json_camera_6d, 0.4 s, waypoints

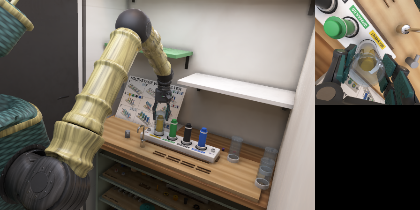R 17 59 1357, -9 94 34, -99 -6 -10, 54. Base. Camera 1479, 9 -94 -33
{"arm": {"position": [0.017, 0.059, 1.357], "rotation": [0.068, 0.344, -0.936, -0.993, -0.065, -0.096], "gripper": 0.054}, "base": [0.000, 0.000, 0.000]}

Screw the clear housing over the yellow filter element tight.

{"arm": {"position": [0.021, 0.055, 1.356], "rotation": [-0.033, 0.338, -0.940, -0.996, -0.088, 0.003], "gripper": 0.069}, "base": [0.000, 0.000, 0.000]}
